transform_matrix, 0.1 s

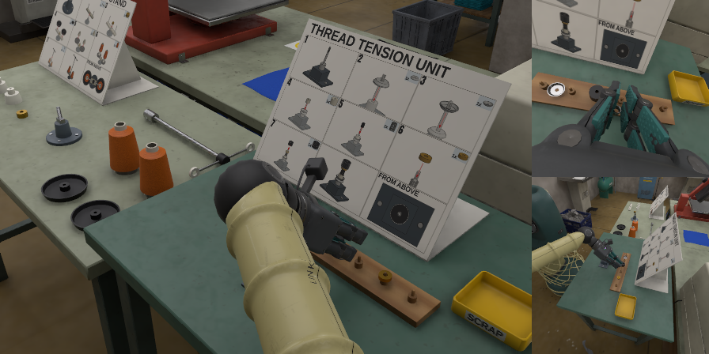R 787 -257 73, 75 -5 -66, -7 -100 0, 13. Camera 251 -683 620, 56 63 -54, 75 -67 0
matrix: 0.660 -0.066 0.748 0.787 -0.043 -0.998 -0.050 -0.257 0.750 0.001 -0.662 0.073; gripper: 0.013

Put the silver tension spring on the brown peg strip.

matrix: 0.661 -0.066 0.748 0.802 -0.043 -0.998 -0.050 -0.262 0.749 0.001 -0.662 0.072; gripper: 0.009
